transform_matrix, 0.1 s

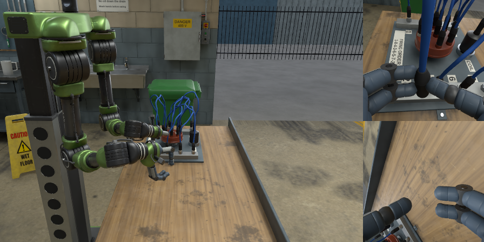R 446 -305 207, 57 33 -75, -53 -54 -65, 26, tips 0 -22 129, 12 21 130, -12 21 130. L 366 107 167, 11 87 -49, 99 -11 4, 9, tips 0 11 126, 12 -15 131, -12 -14 131. Base. Camera 489 -1193 750, 0 93 -36, 100 0 1
right matrix: 0.622 -0.532 0.575 0.446 -0.771 -0.543 0.331 -0.305 0.136 -0.649 -0.748 0.207; gripper: 0.026; thumb: 0.000 -0.022 0.129; index: 0.012 0.021 0.130; middle: -0.012 0.021 0.130
left matrix: 0.020 0.993 0.112 0.366 0.487 -0.108 0.867 0.107 0.873 0.037 -0.486 0.167; gripper: 0.009; thumb: 0.000 0.011 0.126; index: 0.012 -0.015 0.131; middle: -0.012 -0.014 0.131
base: 0.000 0.000 0.000

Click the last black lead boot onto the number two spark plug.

right matrix: 0.621 -0.533 0.574 0.447 -0.772 -0.543 0.331 -0.305 0.136 -0.649 -0.749 0.206
left matrix: 0.027 0.996 0.080 0.338 0.418 -0.084 0.905 0.141 0.908 0.009 -0.419 0.145; gripper: 0.000; thumb: 0.000 -0.004 0.119; index: 0.012 0.006 0.115; middle: -0.012 0.006 0.116
